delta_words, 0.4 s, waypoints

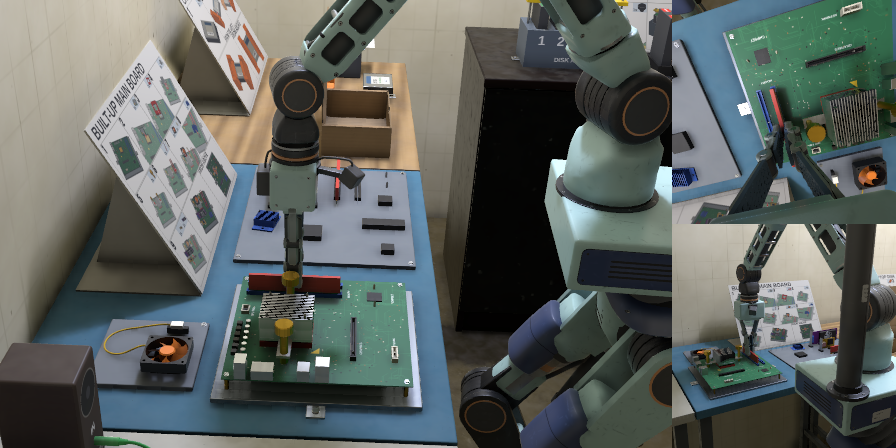R -40 666 1070, 0 100 -1, -3 -1 -100, 4. Base. Camera 727, 2 48 88, 100 -3 0

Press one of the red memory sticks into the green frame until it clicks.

R right 1 away 1 tipaway 0 open 15 B500500500
